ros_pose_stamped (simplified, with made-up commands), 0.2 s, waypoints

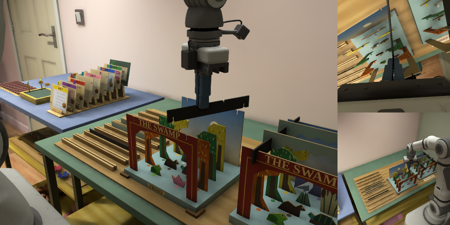R 497 -50 217, 1 1 -100, -34 -94 -1, 2. Base. Camera 21 -421 411, 67 66 -34, 70 -71 -1
pose: {position: {x: 0.4969, y: -0.0500, z: 0.2170}, orientation: {x: -0.985, y: 0.172, z: -0.004, w: 0.004}}
gripper: {position: 0.0020}
base: {forward: 0.0000, left: 0.0000, turn_left: 0.000}

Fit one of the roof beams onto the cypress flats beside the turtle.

pose: {position: {x: 0.4867, y: -0.0686, z: 0.2142}, orientation: {x: -0.999, y: 0.035, z: -0.003, w: -0.001}}
gripper: {position: 0.0001}
